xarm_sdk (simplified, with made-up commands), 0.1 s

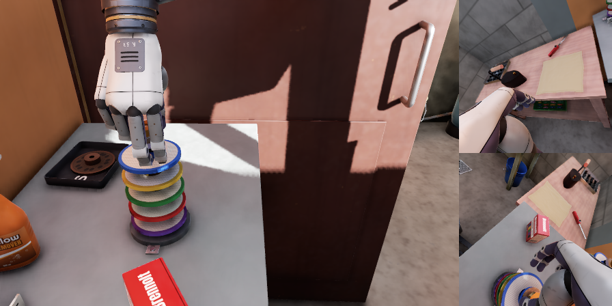R 531 -343 182, -13 -23 -96, 48 84 -26, 50, tips 16 12 124, 24 77 125, 6 77 125, -10 41 66, -22 39 58. L 465 207 216, 0 0 -100, -100 0 0, 96, tips 15 12 123, 21 -106 124, 4 -106 125, -13 -107 122, -28 -104 102. Base. Camera 663 61 410, -45 -73 -52, -85 53 -1
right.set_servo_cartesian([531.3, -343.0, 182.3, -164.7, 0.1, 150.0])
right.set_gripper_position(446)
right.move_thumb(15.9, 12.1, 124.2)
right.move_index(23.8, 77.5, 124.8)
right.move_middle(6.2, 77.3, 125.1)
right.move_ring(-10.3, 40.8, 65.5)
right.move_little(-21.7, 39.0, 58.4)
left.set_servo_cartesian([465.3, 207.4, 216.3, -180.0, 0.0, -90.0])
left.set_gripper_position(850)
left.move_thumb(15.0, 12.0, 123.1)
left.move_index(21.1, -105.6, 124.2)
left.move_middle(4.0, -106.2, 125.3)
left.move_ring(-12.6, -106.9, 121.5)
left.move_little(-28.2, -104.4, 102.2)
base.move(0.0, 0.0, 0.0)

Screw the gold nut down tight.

right.set_servo_cartesian([552.1, -332.7, 181.4, -164.2, 0.1, 150.0])
right.set_gripper_position(396)
right.move_thumb(15.9, 18.1, 124.2)
right.move_index(23.9, 78.0, 124.8)
right.move_middle(6.2, 77.3, 125.0)
right.move_ring(-10.4, 40.5, 65.0)
right.move_little(-21.5, 39.0, 59.8)
left.set_servo_cartesian([465.6, 207.7, 216.0, -180.0, 0.0, -90.0])
